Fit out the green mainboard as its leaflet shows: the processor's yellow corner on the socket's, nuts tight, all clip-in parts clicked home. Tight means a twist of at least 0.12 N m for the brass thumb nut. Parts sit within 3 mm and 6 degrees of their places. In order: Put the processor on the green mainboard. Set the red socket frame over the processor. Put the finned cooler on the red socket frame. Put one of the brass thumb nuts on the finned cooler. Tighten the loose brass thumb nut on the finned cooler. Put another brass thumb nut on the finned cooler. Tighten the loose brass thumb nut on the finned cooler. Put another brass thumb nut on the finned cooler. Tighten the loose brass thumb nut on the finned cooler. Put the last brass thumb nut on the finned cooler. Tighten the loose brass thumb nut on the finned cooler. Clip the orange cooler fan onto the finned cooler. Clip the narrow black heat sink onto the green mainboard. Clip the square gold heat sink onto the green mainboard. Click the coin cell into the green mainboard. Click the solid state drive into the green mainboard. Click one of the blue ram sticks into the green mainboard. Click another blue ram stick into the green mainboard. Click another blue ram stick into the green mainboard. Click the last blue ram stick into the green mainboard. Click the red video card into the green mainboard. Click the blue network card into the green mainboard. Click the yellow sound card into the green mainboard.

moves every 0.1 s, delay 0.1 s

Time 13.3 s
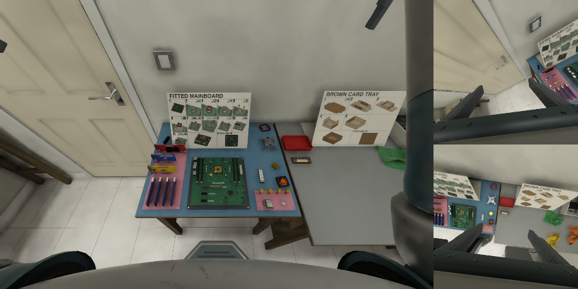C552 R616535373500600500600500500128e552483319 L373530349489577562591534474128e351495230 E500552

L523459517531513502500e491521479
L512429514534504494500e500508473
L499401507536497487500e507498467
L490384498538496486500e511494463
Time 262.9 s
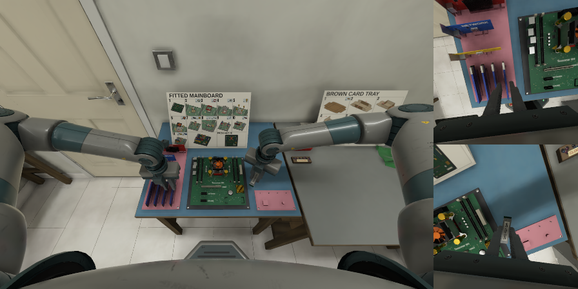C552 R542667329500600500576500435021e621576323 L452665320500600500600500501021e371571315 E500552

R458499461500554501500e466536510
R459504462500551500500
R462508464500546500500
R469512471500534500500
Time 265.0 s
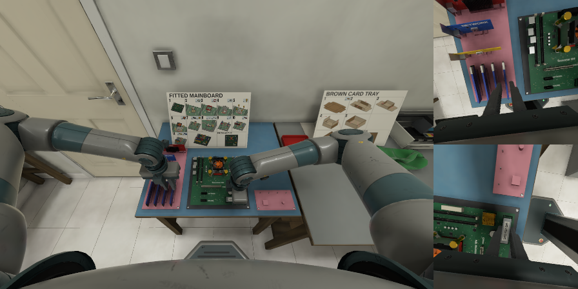C552 R521675311500600500500500400021e604598325 L452665321500600500600500501021e371571316 E500552

R500503499
R500500499
R500498499
R500497499
hold
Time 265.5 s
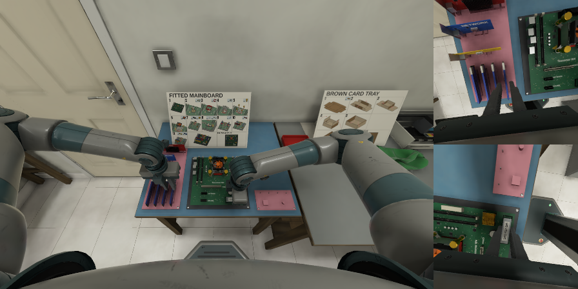C552 R521675310500600500500500400021e604598325 L452665320500600500600500501021e371571315 E500552

hold
R500499499
hold
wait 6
R500499499500500500510
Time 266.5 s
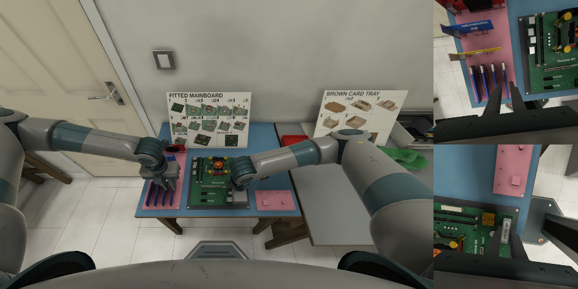C552 R521675310500600500500500400021e604598325 L452665320500600500600500501021e371571315 E500552

R500499499500500500507
hold
R501500499
hold
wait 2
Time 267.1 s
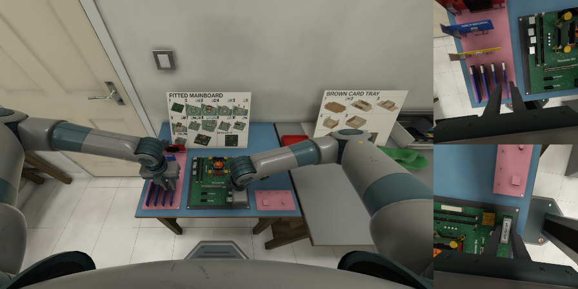C552 R521675310500600500500500400028e604598325 L452665320500600500600500501021e371571315 E500552

hold
R503487500
R507476501500498500500
R522467506500493500500
R539466510500487500500
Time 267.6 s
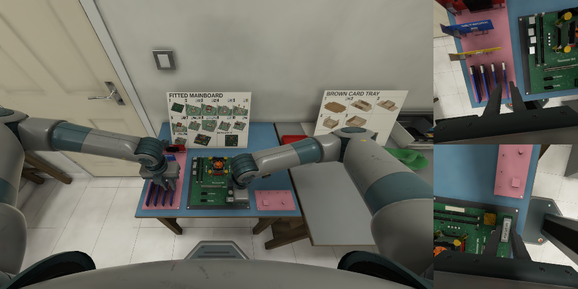C552 R524669311500600500503500400028e606594325 L452665320500600500600500501021e371571315 E500552

R553467514500482500500
R559468515500479500522
R560470516500477500500e560453473
R559471516500476500500e558454468
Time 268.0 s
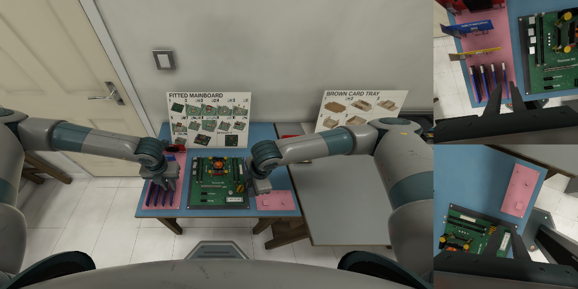C552 R539660316500600500521500402043e620584322 L452665320500600500600500501021e371571315 E500552

R559473516500476500500e554455464
R559473516500476500500e550461459
R560473516500476499500e547465456
R561473516500476499500e543469453
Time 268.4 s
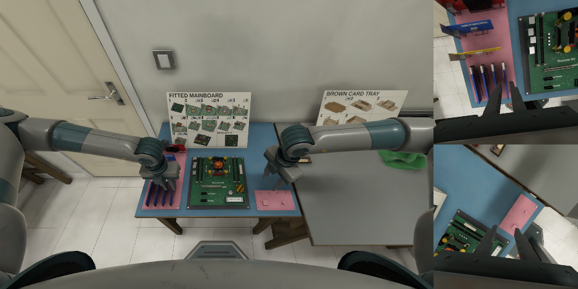C552 R560650322500600500550501413050e643566306 L451665320500600500600500501021e371571315 E500552

R559475516500478499500e538471454
R555477515500481500500e531478456
R546482512500486500500e524484463
R535487509500491500500
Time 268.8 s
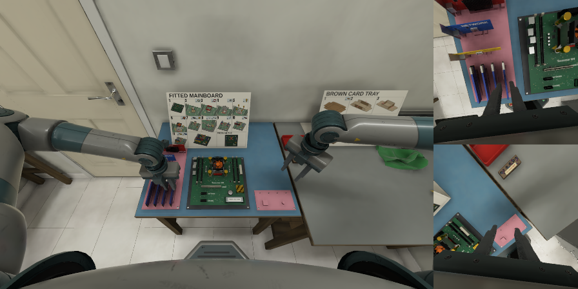C552 R577643327500600500567501425050e652560294 L451665320500600500600500501021e371571315 E500552

R521493505
R510496502500498499500
hold
hold
